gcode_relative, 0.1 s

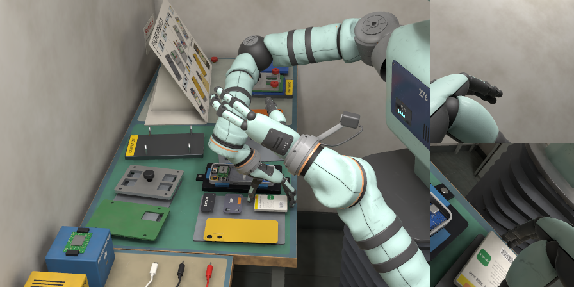R 352 -139 24, 0 0 -100, -95 32 0, 81, tips 13 -11 103, 18 89 104, 4 89 106. L 483 128 452, 16 -97 17, -89 -22 -39, 81, tips 13 10 103, 18 -89 104, 3 -89 105. Base. Camera 684 901 872, -16 -83 -53, -98 22 -4

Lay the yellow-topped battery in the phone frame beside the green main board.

T1 G91 G1 X0.6 Y-0.5 Z-0.4
